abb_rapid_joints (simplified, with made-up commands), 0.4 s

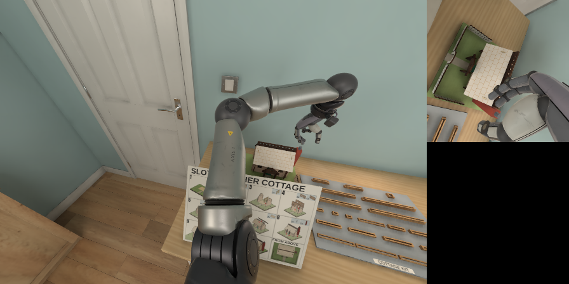R joints -29 121 28 81 -102 95 49, -159 -563 310, -51 7 -86, 74 -48 -48, 31, tips 11 17 104, 21 60 106, 4 61 106, -8 34 55. Torso joints 759. Base. Head -75 40. Camera 72 -85 641, 20 -74 -64, -96 -27 0
MoveAbsJ [-29.3,120.5,28.2,81.4,-102.0,94.9,49.3], v10, fine, tool0;
g_MoveTo 31.0;
Set_thumb [11.3,17.1,103.8];
Set_index [20.5,60.3,105.7];
Set_middle [4.3,61.3,105.7];
Set_ring [-8.1,33.8,55.4];
Set_torso [758.6];
Set_base [0.0,0.0,0.0];
Set_head [-74.5,40.0];

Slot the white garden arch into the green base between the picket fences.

MoveAbsJ [-29.0,120.5,27.7,81.2,-102.1,95.2,49.4], v10, fine, tool0;
g_MoveTo 31.9;
Set_thumb [11.6,16.7,103.8];
Set_index [19.9,60.6,104.8];
Set_middle [5.3,61.1,105.6];
Set_ring [-8.2,33.9,54.9];
Set_head [-74.4,40.0];
